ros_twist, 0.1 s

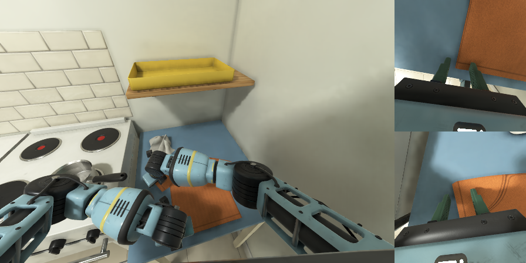R 485 171 828, 24 24 -94, 70 -71 0, 45. L 273 62 821, 15 3 -99, 21 -98 0, 42. Base. Head -3 40. Camera 143 -4 1414, 76 -4 -65, -5 -100 0

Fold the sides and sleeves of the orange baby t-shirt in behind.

right_twist: {linear: {x: -0.002, y: -0.005, z: -0.012}, angular: {x: 0.00, y: 0.00, z: 0.00}}
right_gripper: {position: 0.045}
left_twist: {linear: {x: 0.000, y: 0.000, z: 0.000}, angular: {x: 0.00, y: 0.00, z: 0.00}}
left_gripper: {position: 0.042}
cmd_vel: {linear: {x: 0.000, y: 0.000}, angular: {z: 0.00}}
head: {pan: 0.00, tilt: 0.00}
